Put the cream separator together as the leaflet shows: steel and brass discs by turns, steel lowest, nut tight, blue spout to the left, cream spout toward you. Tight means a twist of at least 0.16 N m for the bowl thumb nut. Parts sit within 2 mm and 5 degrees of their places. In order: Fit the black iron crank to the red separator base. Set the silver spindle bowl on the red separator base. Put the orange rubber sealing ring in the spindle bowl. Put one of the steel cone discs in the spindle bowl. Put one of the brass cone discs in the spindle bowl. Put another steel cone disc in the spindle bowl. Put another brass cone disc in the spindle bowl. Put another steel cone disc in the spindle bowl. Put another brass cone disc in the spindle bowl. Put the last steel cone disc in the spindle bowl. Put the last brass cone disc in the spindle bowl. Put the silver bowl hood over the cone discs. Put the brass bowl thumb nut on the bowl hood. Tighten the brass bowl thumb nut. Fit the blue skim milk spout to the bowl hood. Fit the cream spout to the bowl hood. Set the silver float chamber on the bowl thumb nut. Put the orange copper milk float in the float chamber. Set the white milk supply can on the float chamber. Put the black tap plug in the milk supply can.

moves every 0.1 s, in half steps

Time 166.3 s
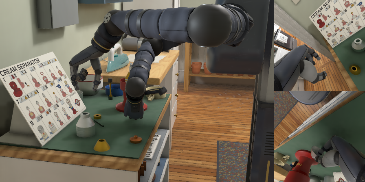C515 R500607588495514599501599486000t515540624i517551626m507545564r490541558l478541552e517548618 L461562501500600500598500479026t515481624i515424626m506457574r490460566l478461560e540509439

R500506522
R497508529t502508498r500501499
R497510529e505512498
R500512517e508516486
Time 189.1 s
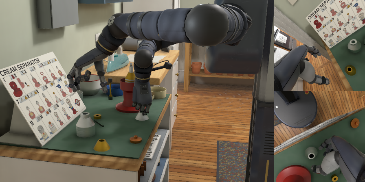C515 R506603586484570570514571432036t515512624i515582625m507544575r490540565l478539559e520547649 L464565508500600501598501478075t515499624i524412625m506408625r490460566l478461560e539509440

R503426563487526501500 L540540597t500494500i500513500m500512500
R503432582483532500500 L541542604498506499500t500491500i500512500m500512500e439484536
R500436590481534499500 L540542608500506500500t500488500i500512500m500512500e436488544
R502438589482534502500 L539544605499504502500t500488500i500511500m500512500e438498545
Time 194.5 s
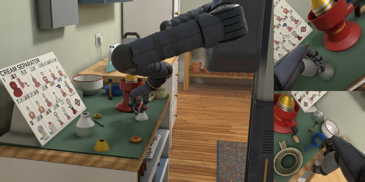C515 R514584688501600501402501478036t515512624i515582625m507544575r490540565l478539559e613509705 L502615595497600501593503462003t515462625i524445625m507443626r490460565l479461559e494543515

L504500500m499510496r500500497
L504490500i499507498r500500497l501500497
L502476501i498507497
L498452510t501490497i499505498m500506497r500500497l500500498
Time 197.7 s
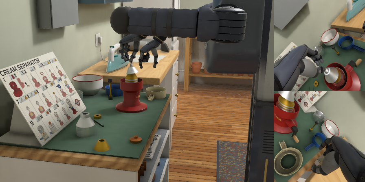C515 R514584688501600501402501478036t515512624i515582625m507544575r490540565l478539559e614510705 L491564630488599508584514447009t515465625i524441625m506442625r490457556l478458551e492514536

Lr500502504l500502504
Lr500501503l501503504
L501498498t500502499i500499500m500498500r500501506l501501505
L500492489
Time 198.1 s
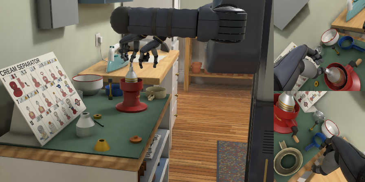C515 R514584688501600501402501478036t515512624i515582625m507544575r490540565l478539559e614510705 L491564630488599508584514447012t515467625i524440625m506440625r490459560l478461555e492514536

L497490473i500499500r500500504l500500502
L492502448498502499500t500501500r500500502l500500502e490496449
L486518424r500500502e488504427
Re487512506 L482532407499500497500e490516408
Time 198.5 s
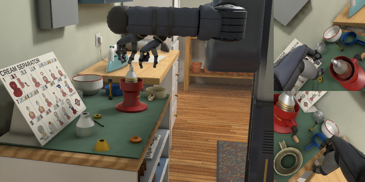C515 R514584688501600500402501478036t515512624i515582625m507544575r490540565l478539559e613509705 L488565617489599507583513446015t515468624i524439625m506438625r490459565l478461558e490513526

L480542400l501500502e494524399
L480542400497500497500r500501501e501522397
L480540402497500497500e509518398
L482542403e516520397
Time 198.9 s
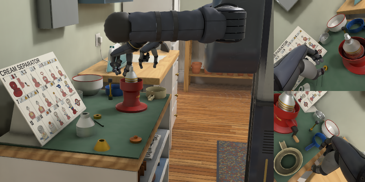C515 R514584688501600501402501478036t515512624i515582625m507544575r490540565l478539559e614510705 L483574596491599506584511447015t515468624i524439625m506438625r490460566l479461560e490517504

R502500501499500502500 L480542400499500497500
L480542400497500497500
L480542400497500497500
L480540402e543510410
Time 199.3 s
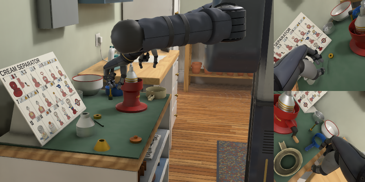C515 R514584688500600500402500478036t515512624i515582625m507544575r490540565l478539559e614509705 L479581577493600505584509446015t515468624i524439625m506438625r490460566l479461560e497522481

L480542400499500497500e550504410
L480540400499500497500e553502418
L480540400497500497500
L480540402
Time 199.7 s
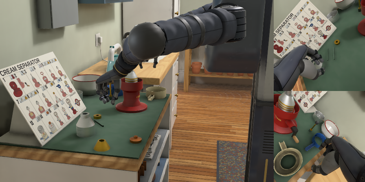C515 R514584688500600500402500478036t515512624i515582625m507544575r490540565l478539559e614510705 L473591553495600503584506446015t515468624i524439625m506438625r490460566l479461560e509522462

L480542402
L482542403499500497500
L481540405e545492462
L483536412499500497500
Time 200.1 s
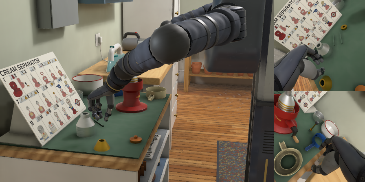C515 R514584688500600500402500478036t515512624i515582625m507544575r490540565l478539559e614510705 L469600532496600503584504446015t515468624i524439625m506438625r490460566l479461560e522522450

L485530423498500499500
L490524447
L497516469498500499500
L501506487
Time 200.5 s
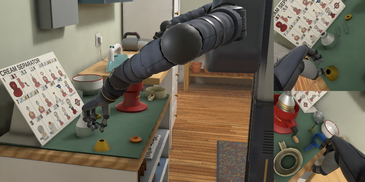C515 R514584688500600500402500478036t515512624i515582625m507544575r490540565l478539559e614510705 L467604522497600502584503446015t515468624i524439625m506438625r490460566l479461560e528522445

R504502501 L501500498
hold
hold
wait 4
L504514501
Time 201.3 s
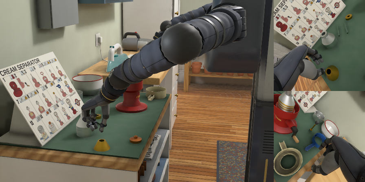C515 R514584688500600500402500478036t515512624i515582625m507544575r490540565l478539559e614510705 L466604522497600501584503446015t515468624i524439625m506438625r490460566l479461560e528522445

L504528501500498500500
L504540501
L504546501
L504542501
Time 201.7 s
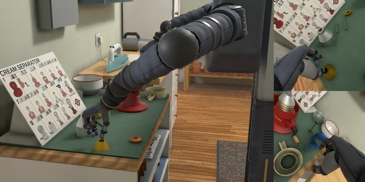C515 R514584688500600500402500478036t515512624i515582625m507544575r490540565l478539559e614510705 L467611522497600501584503447015t515468624i524439625m506438625r490460566l479461560e527525447

L503530499
hold
L504504501t500497500i500503500m501504500
L504502500t500496500i500504500m501505500
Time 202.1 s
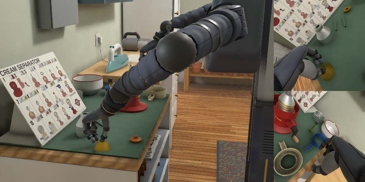C515 R514584688500600500402500478036t515512624i515582625m507544575r490540565l478539559e614510705 L467615522497600501584503447014t515468624i524439625m506439625r490460566l479461560e526527447

Li500504500m500505500
L507502498t500496500i500504500m500505500
Lt500496500i500504500m500505500
Li500505500m500501500
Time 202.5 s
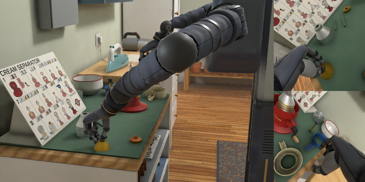C515 R514584688500600500402500478036t515512624i515582625m507544575r490540565l478539559e614510705 L467615522497600501584503447005t515464624i524444625m507444626r490460566l479461560e526527447

L504502500t500501500i500505500
L504502500t500497499i500501499m499504498
Lt501491497i499503498m499506497r500500498l500500498
Lt501488496m500506497r500500497
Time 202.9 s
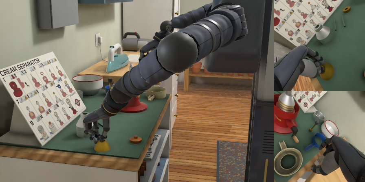C515 R514584688500600500402500478036t515512624i515582625m507544575r490540565l478539559e614510705 L467615522497600502584503447003t515464624i524447625m506445625r490460566l479461559e526527447

Lm500506498l501500497
L503500499i499503499r500500497
L504490501t501489497i499504499m499507497r500500497l501500498
L507478505i499505498m499508496l500500498
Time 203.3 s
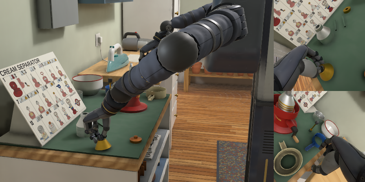C515 R514584688500600500402500478036t515512624i515582625m507544575r490540565l478539559e614510705 L467614522497600502585503447001t515462624i524446625m506446626r490460562l479461556e527527447

L508464524502500501500r500500497l500500498
L512456547t501489496l500500498e471488519
L518452571m500506497r500499497l500499498
L521450585499500502500t501488495l500499498
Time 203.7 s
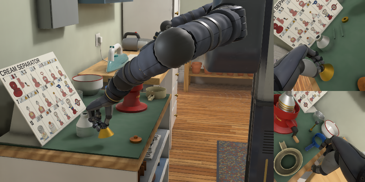C515 R514584687500600500402500478036t515512624i515582625m507544575r490540565l478539559e614510705 L469605531497600502585504447000t515462624i524447625m506447625r490460559l479460554e524524449

L522450592501500503500
L522450592501500503500r499499498l500499498
L522450592501500503500t501488496i498505498e436492561
L524450593501500503500r500499499
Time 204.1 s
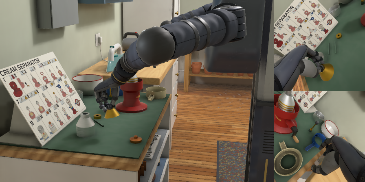C515 R514584688500600500402500478036t515512624i515582625m507544575r490540565l478539559e614510705 L473595548495600503585506447000t515461624i524447625m506447625r490459557l478459552e513524458

L522450592501500503500r500498499l500499499
L522452592
L522450592501500503500e444484584
L522450592e449484588
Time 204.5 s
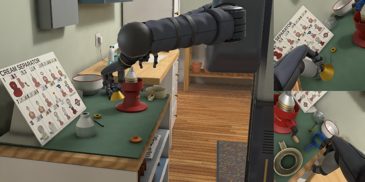C515 R514584688500600500402500478036t515512624i515582625m507544575r490540565l478539559e614510705 L477584568494600504585507447000t515461624i523447625m506447625r490457556l478458551e500522475

L522450592503500503500e456480592
L525452591
L523450590
L522450592501500503500
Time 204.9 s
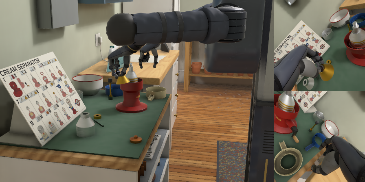C515 R514584688500600500402500478036t515512624i515582625m507544575r490540565l478539559e614510705 L482572590492600505584509447000t515461624i523447625m506447625r490457556l478458551e492517494

L522450592e482476596
L523450590501500503500e489474594
L523450590503500503500e498474595
L525454591503500503500e503480593
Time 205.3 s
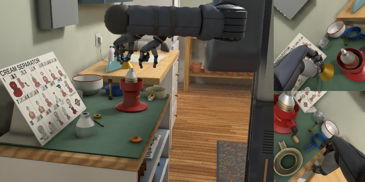C515 R514584688500600500402500478036t515512624i515582625m507544575r490540565l478539559e614509705 L487561610490599506584511448000t515461624i523447625m506447625r490457556l478458551e490511516

L524462593e508484591
L522480588501502503500e513492589
L517514567
L511540543503500503500
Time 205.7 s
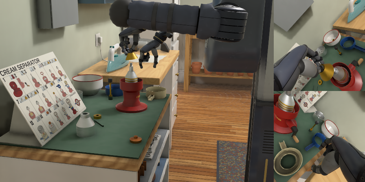C515 R514584688500600500402500478036t515512624i515582625m507544575r490540565l478539559e614509705 L491557628489599507584513447000t515461624i523447625m506447625r490457556l478458551e492509534

L505546519
L505534504502500501500
L503518497
hold
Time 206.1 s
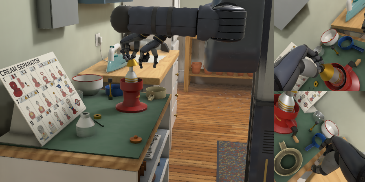C515 R514584688500600500402500478036t515512624i515582625m507544575r490540565l478539559e614509705 L491564631488599508584514447000t515461624i523447625m506447625r490457556l478458551e493514537

Lt500488496m499507496
hold
hold
hold
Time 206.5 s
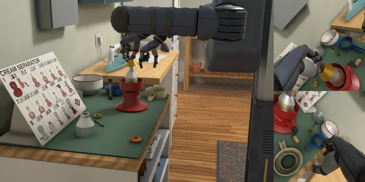C515 R514584688500600500402500478036t515512624i515582625m507544575r490540565l478539559e614509705 L491564630488599508584514447000t515461624i523447625m505447625r490457556l478458551e493514537

hold
L501500496
hold
hold
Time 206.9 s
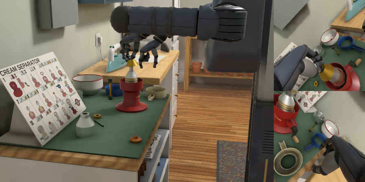C515 R514584688500600500402500478036t515512624i515582625m507544575r490540565l478539559e614509705 L491564630488599508584514447000t515461624i523447625m505447625r490457556l478458551e492514536

hold
L502502501498500499500
Lt500491497i500503499m500505498
Lt500497499i500501500m500502499
L502498501t500501500i500499500m500499500
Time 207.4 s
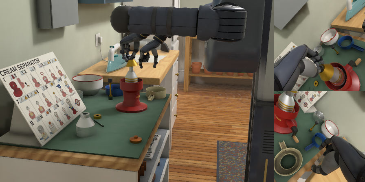C515 R514584688500600500402500478036t515512624i515582625m507544575r490540565l478539559e614509705 L491565630489599507584513447000t515461624i523447625m505447625r490457556l478458551e493514536

Lt500502500i500498500m500498500
Lt500503500i500497500m500496500
Lt500503500i500496500m500496500
Li500496500m500495500r500502504l500502503
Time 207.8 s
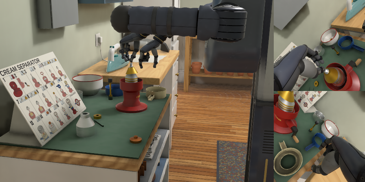C515 R514584688500600500402500478036t515512624i515582625m507544575r490540565l478539559e614509705 L491564630489599507584513447006t515465624i523443625m505443625r490457556l478458551e493514537

Li500497500r500501504l500501503
L503502497t500504500i500495500m501495500r500502507l501502506
L500502489t500512500i500488500m501488500l501501503
L493502478t501518500i500482500m501482500r500500504l501502504
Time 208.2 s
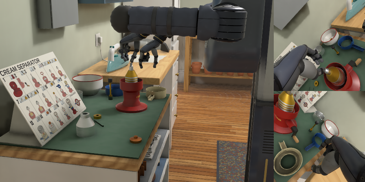C515 R514584688500600500402500478036t515512624i515582625m507544575r490540565l478539559e614509705 L491564630489599507584513447018t514470624i523437625m506437625r490459562l478460556e492514536

L480510456499500497500r500500502l501501503e490500453
L471522435r500500502
L461528418497500497500t500503500r500500502l500500502
L459530411497500497500r500500502
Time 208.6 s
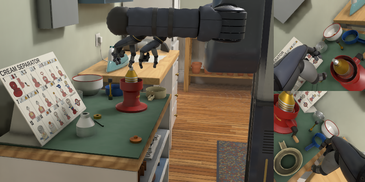C515 R514584688500600500402500478036t515512624i515582625m507544575r490540565l478539559e614510705 L486567620490599506584512447047t515484624i523422625m507422625r490459565l479461559e490515522

L458532409497500497500e498514405
L458532409498500495500e504510405
L458532409498500495500e511510406
L458532409497500497500
